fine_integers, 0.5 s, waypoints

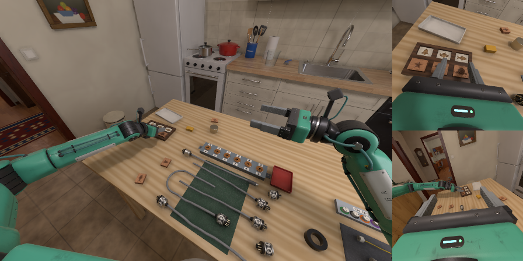R 524 -135 324, 44 89 -7, 89 -45 -8, 110. L 727 305 62, 80 -26 -54, -31 -95 0, 53. Camera 139 12 571, 76 10 -65, 13 -99 0
52423,-13546,32435,-16251,-9193,-14387,11000,72693,30466,6182,25969,-4197,14221,5300

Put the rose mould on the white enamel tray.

52424,-13535,32435,-16242,-9197,-14398,11000,72406,29207,4878,26001,-4412,14004,5300
